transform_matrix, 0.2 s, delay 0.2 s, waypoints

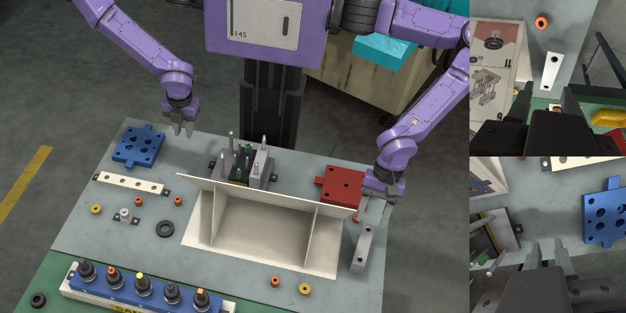R 318 -179 952, 0 0 -100, 2 -100 0, 24. L 471 374 942, 41 -5 -91, 12 99 -1, 48. Base. Camera 1202 211 1975, -62 -17 -77, -26 97 0
right matrix: 1.000 0.016 -0.002 0.318 0.016 -1.000 0.001 -0.179 -0.002 -0.001 -1.000 0.952; gripper: 0.024
left matrix: -0.906 0.115 0.407 0.471 0.103 0.993 -0.052 0.374 -0.410 -0.005 -0.912 0.942; gripper: 0.048
base: 0.000 0.000 0.000

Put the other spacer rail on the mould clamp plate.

right matrix: 1.000 0.008 -0.003 0.318 0.008 -1.000 -0.002 -0.180 -0.003 0.002 -1.000 0.951
left matrix: -0.872 0.133 0.471 0.504 0.118 0.991 -0.062 0.373 -0.475 0.001 -0.880 0.904
base: 0.000 0.000 -0.001
